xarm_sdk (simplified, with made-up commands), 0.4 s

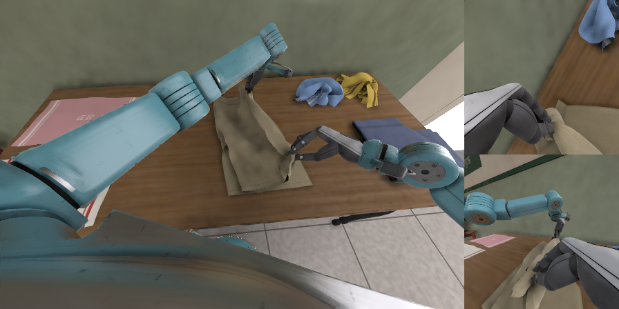R 409 -86 947, -25 70 -67, 87 46 16, 0, tips 15 39 124, 22 51 126, 7 52 125. L 708 94 914, -4 25 -97, -99 -17 0, 0, tips 16 -29 124, 20 -42 123, 5 -41 122. Base. Head 15 58. Camera 156 18 1294, 51 14 -85, 26 -97 0
right.set_servo_cartesian([408.9, -85.6, 947.3, 166.6, -46.6, 127.6])
right.set_gripper_position(0)
right.move_thumb(14.9, 38.9, 124.5)
right.move_index(22.0, 51.0, 125.9)
right.move_middle(6.7, 52.4, 124.9)
left.set_servo_cartesian([708.2, 94.3, 914.4, -180.0, 14.9, -80.2])
left.set_gripper_position(0)
left.move_thumb(16.3, -28.7, 123.8)
left.move_index(20.5, -42.3, 122.7)
left.move_middle(4.9, -40.7, 121.8)
base.move(0.0, 0.0, 0.0)
head.move(15.0, 58.1)

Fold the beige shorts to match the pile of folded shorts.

right.set_servo_cartesian([406.9, -82.4, 947.0, 167.0, -46.5, 127.4])
right.move_thumb(20.7, 76.8, 103.1)
right.move_index(17.6, 23.5, 111.0)
right.move_middle(4.7, 39.9, 117.7)
left.set_servo_cartesian([707.0, 99.8, 914.5, -179.9, 14.9, -79.7])
left.move_thumb(20.2, -66.5, 106.7)
left.move_index(17.1, -22.6, 110.3)
left.move_middle(5.1, -34.0, 117.5)
base.move(0.5, -0.6, -0.1)
